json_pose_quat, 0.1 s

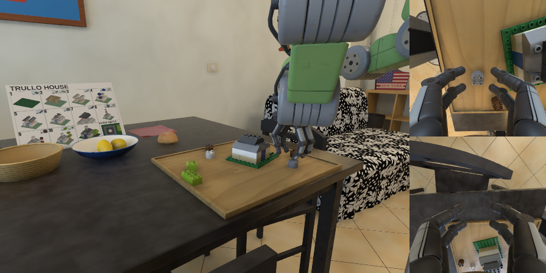R 476 -338 152, 0 0 -100, -100 2 0, 45, tips 18 -31 147, 18 30 147, -18 30 147, -18 -30 146. L 297 -76 62, 0 0 -100, 100 -4 0, 45, tips 19 30 146, 18 -31 147, -18 -31 146, -18 30 146. Base. Camera -137 540 303, 80 -54 -26, -56 -83 -1
{"right": {"position": [0.476, -0.338, 0.152], "rotation": [0.002, 0.700, -0.714, 0.000], "gripper": 0.045, "thumb": [0.018, -0.031, 0.147], "index": [0.018, 0.030, 0.147], "middle": [-0.018, 0.030, 0.147], "ring": [-0.018, -0.030, 0.146]}, "left": {"position": [0.297, -0.076, 0.062], "rotation": [0.001, -0.723, -0.691, -0.002], "gripper": 0.045, "thumb": [0.019, 0.030, 0.146], "index": [0.018, -0.031, 0.147], "middle": [-0.018, -0.031, 0.146], "ring": [-0.018, 0.030, 0.146]}, "base": [0.000, 0.000, 0.000]}

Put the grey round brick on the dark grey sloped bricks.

{"right": {"thumb": [0.018, -0.030, 0.147]}, "left": {"position": [0.297, -0.077, 0.051], "index": [0.018, -0.030, 0.146], "middle": [-0.018, -0.030, 0.146]}}
